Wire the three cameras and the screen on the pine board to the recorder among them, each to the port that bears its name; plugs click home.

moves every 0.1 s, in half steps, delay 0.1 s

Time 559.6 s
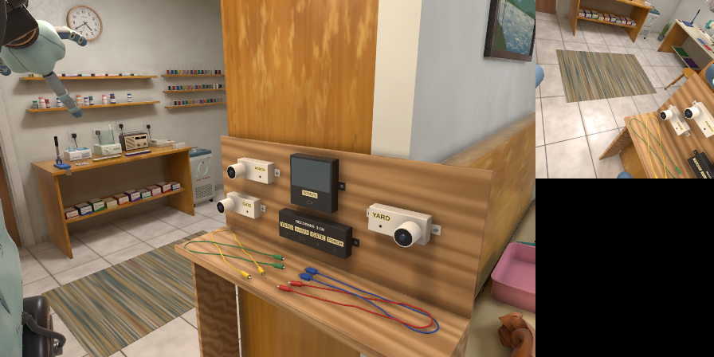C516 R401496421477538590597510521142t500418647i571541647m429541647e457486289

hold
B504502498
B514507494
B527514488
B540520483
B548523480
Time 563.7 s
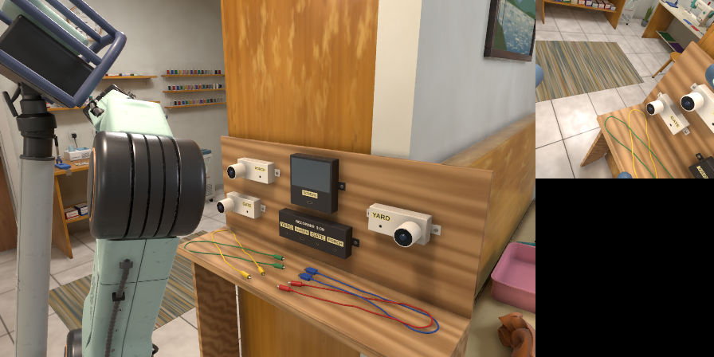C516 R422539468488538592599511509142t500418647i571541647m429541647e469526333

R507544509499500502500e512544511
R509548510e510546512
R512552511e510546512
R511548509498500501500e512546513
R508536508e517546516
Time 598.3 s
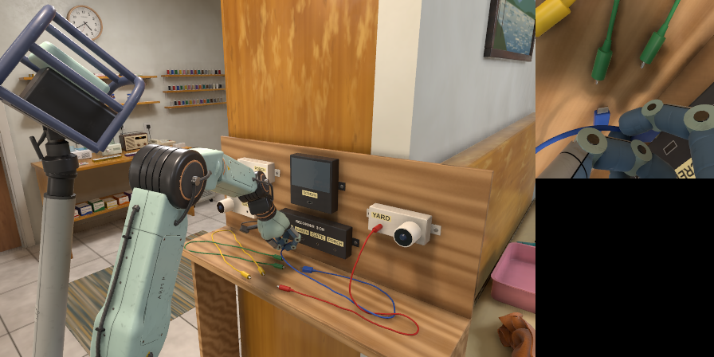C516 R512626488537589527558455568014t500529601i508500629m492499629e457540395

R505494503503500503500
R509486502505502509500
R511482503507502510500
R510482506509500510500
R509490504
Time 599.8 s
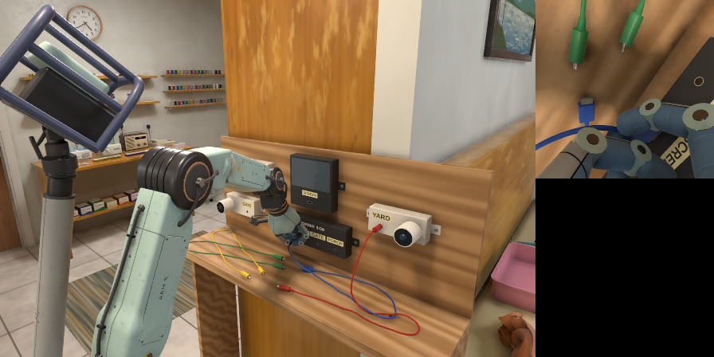C516 R518623491531590532562456565014t500528602i508497628m492497628e459541397

R516500518
R518502520
R518504520
hold
R513502515t500500501
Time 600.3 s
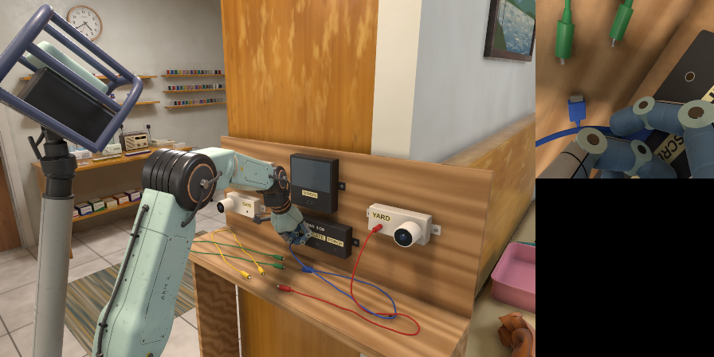C516 R520623493531590532561456565018t500529601i508492625m491492625e461543400

hold
hold
R504502507
R498502499
R495502495
R492502494
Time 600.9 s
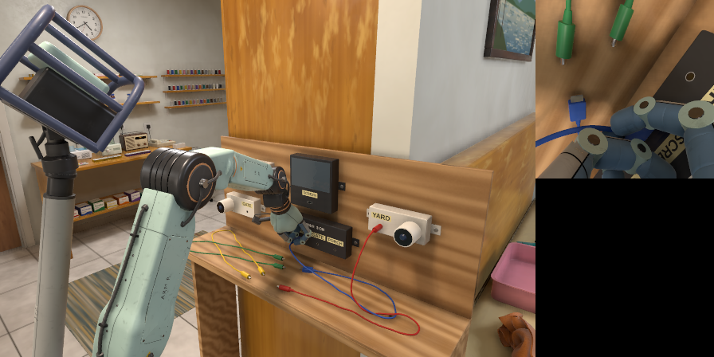C516 R520623493531589533561455565016t500528603i508494626m492494626e460542399

R492502494
R495502495
hold
hold
hold
Ri514507506m486507506
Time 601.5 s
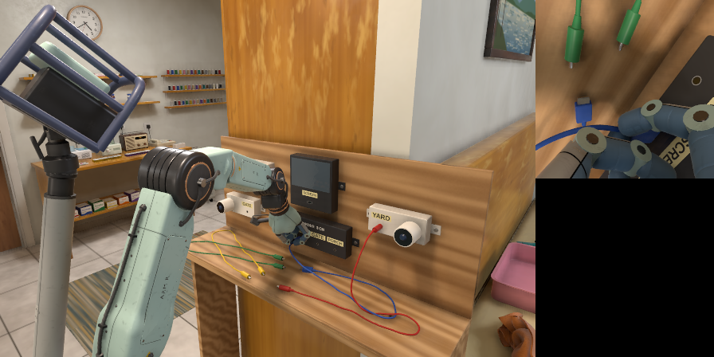C516 R519623492531590532561456565014t500529602i508499629m492499629e459542398

Ri516511510m484511510
Ri515513510m485514510
Rt500500499i516514508m486517508
Rt500500498i510508506m488513506
Ri502502505m497502505
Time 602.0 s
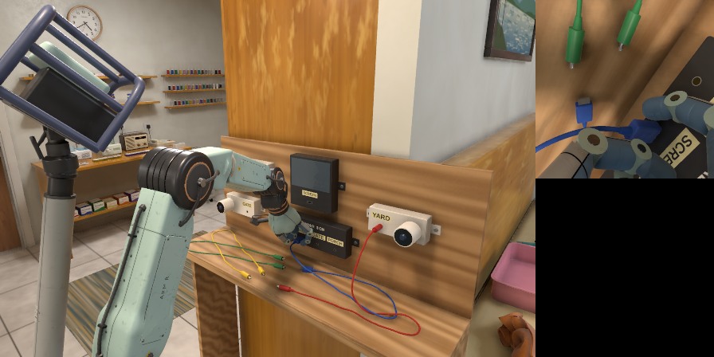C516 R518623491531590532561456565041t500529602i526513640m475515640e459542398

Rt500499500i496498504m504496504
Rt500500501i495498503m506495503
Ri496499502m505497502
Rt500500501m502499502
hold
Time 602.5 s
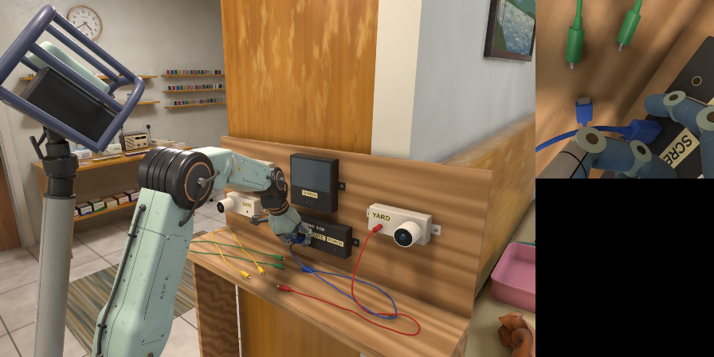C516 R518623491531590532561456565039t500528602i524514646m476513646e459542398

Ri499500501
R498498499t500490512i509505496m492505496
R482486488t500463528i504502487m496503487
R465476479500502500500t500455528m497502487
R458478483502514499500i498499491m502499491
R459488495501528498500t500483506i494496497m506496497
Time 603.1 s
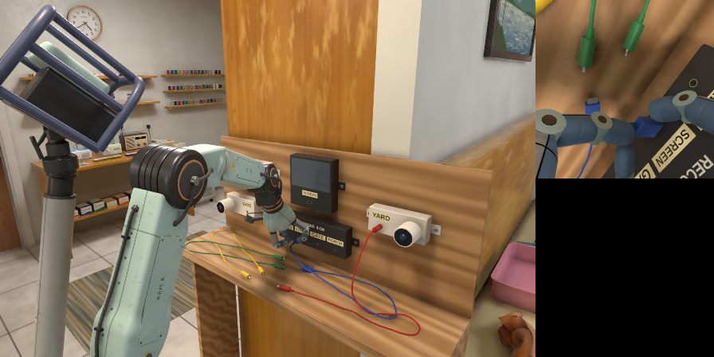C516 R513620489532589532563455564030t500492630i526515634m474515634e457540394

R465496508503534497500t500488502i490494499m511494499
R469502515505534496500i491495499m507496499
R474506518505534496500t500495500i495497500m505497500
R477508521505536496500t500500499i497498500m503498500
R479510522505536496500t500506499i498499499m502499499
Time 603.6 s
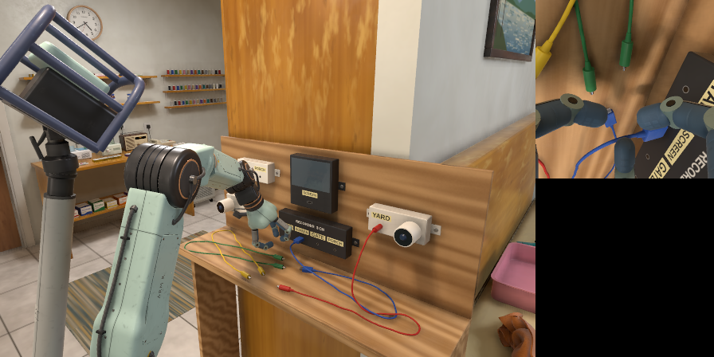C516 R505619491543587524577451540027t500476633i517510633m482510633e455540395

R482510524505534496500t500511496i491495494m509495494
R482514524505534496500t500502499i497498498m503498498
R484514525505536496500t500505497i490494494m510494494
R486516525505536496500t500498502i504502503m496502503
R486518525503536497500
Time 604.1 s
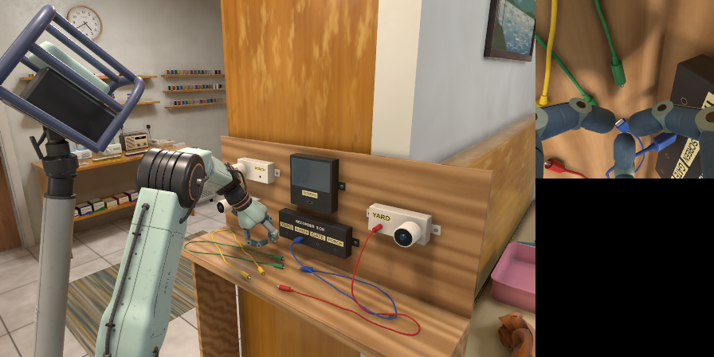C516 R500622497552584512584447510009t500483630i509505628m490505628e455544406

R489518526503534497500
R491518526505534495500i503502502
R494520523505534495500
R495520520505532496500
R500518516503526497500
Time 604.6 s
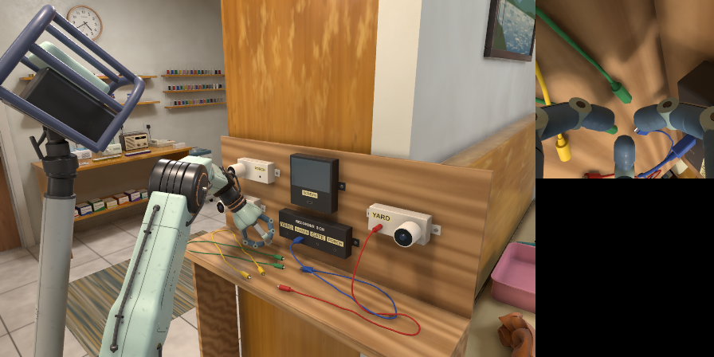C516 R498628503557582497580444481019t500482632i515508632m484509632e454552420

R503516512501520498500
R502510506502510499500
hold
hold
R500500500500500500500
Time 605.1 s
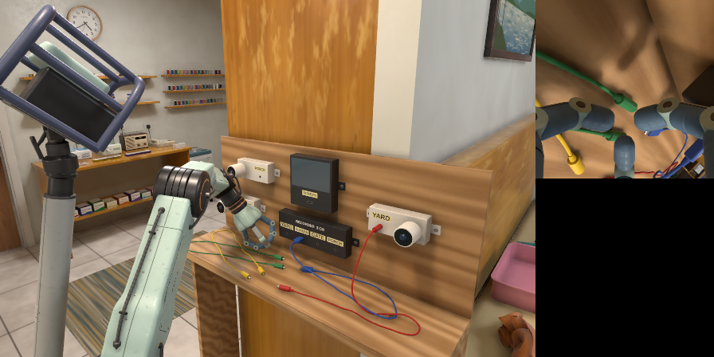C516 R498630505557582492577443471019t500482632i515509633m484509632e454557426

Rt500503505
Rt500512505
Rt500518497
Rt500525485
Rt500524482
Rt500522481
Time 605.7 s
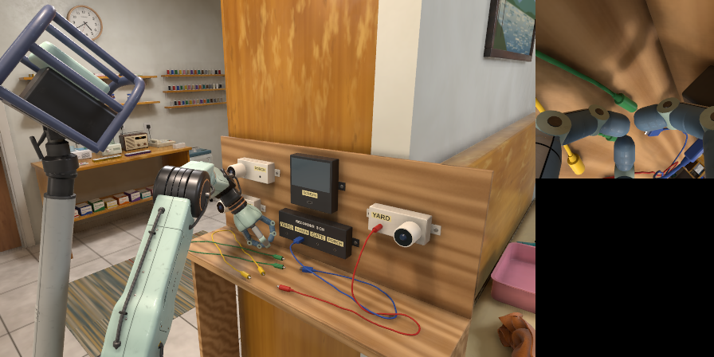C516 R498630505557582492577443471007t500500631i515509633m484509632e454557426

Rt500518480
Rt500514483
hold
hold
R506514498494500502500t500501499
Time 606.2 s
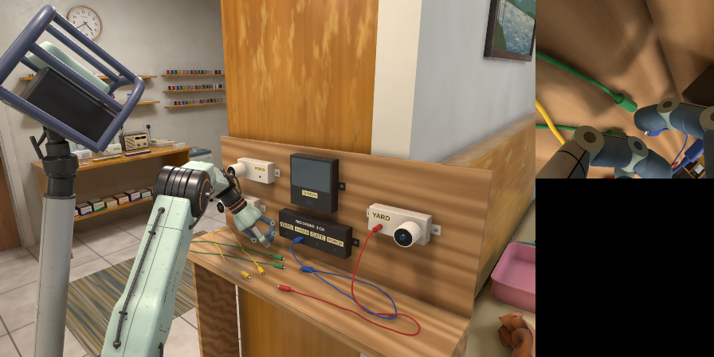C516 R498630505557582492577443471026t500527603i515509633m484509632e454557426

R512528497488500503500
R513540496487498504500
R512542497488498501500
R508536498
R504524499498500501500
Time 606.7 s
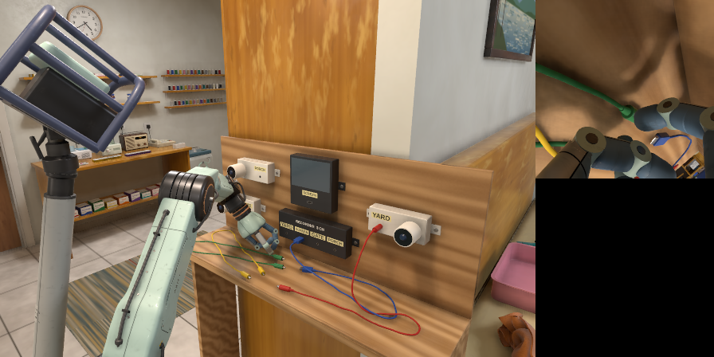C516 R501638504556582485578442477026t500529602i515509633m484509632e455562431

R499512498
R500504500t500500499
Rt500500498
Rt500500499
Ri492496502m508495502
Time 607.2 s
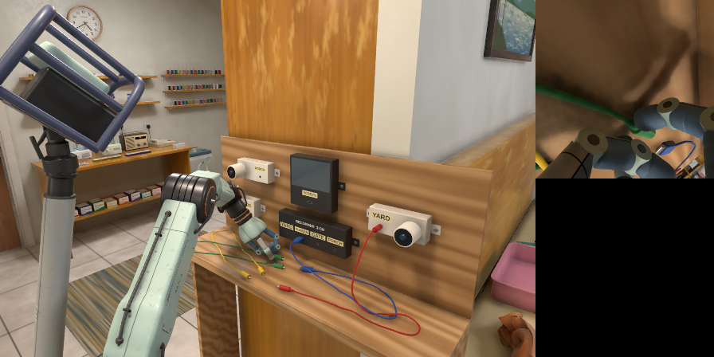C516 R501641504555582484578442477026t500528601i515509633m484509632e456563432

Ri490494500m510495500
Rt500500501i487493494m512493494
Ri485492488m515492489
Ri485492486m515493486
Ri485495486m516496486
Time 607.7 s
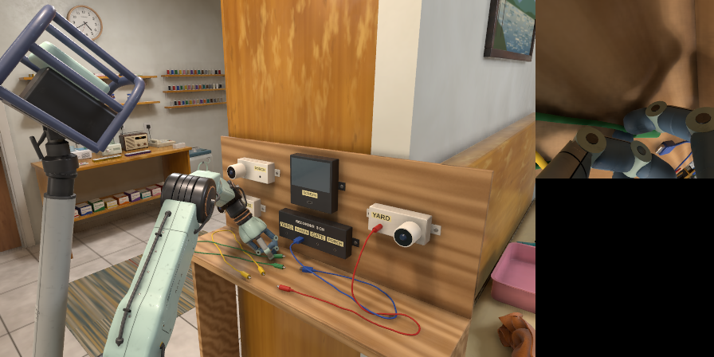C516 R501641504555582484579442477015t500529602i508502632m491502632e456563432

Ri483498486m518499486
Rt500500499
Ri484499488m517501488
hold
hold
